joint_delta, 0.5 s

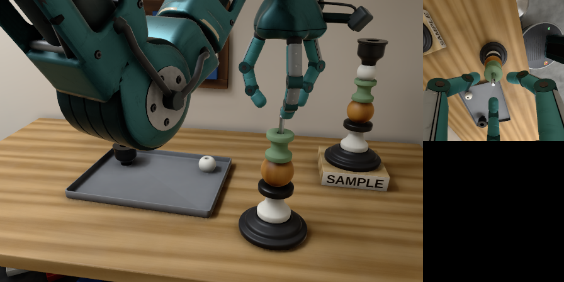R joints 13 25 108 -17 -96 -161, 517 -137 1081, 0 -1 -100, -77 64 -1, 51, tips 0 -34 152, 29 17 152, -29 17 152. Torso joints 817. Base. Camera -19 -210 1249, 87 30 -40, 33 -95 1

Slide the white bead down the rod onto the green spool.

R437528473487522574501t500500500i500500500m500500500
